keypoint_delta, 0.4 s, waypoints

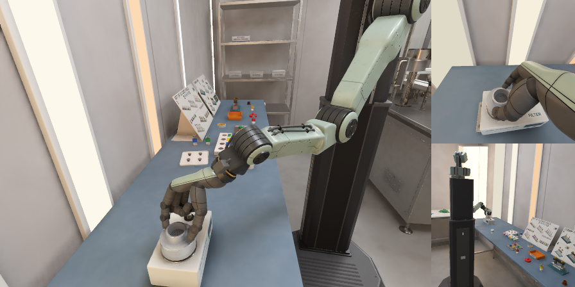R -104 400 404, -27 86 -43, -85 0 53, 36, tips 20 18 149, 20 94 150, 8 52 89, -14 49 79. Base. Camera 532, -2 41 91, 100 4 0

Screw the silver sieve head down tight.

R471491491567518540541517495t500500500i500500500m500500500r500500501 B500500500
